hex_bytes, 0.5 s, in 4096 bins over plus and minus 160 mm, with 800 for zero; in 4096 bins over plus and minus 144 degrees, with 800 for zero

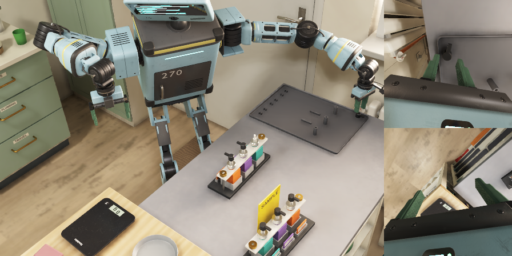R -363 1037 1359, 0 100 0, 95 0 30, 110. L 697 1305 1697, 0 100 0, -81 0 -58, 36. Base. Camera 1362, -4 63 78, 100 6 0

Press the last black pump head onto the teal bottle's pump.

8008008008008008000007D77F695D7FF8007EDABE800800800
